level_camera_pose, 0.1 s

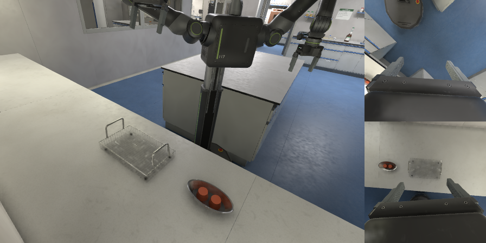R -130 87 736, -19 92 -33, -89 -2 45, 110. L 649 258 939, 0 100 0, 99 0 16, 110. Camera 639, 4 56 83, 100 -6 0
R468522434481592467411498545110 L662565485500600500599500516110

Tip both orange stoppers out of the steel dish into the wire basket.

hold
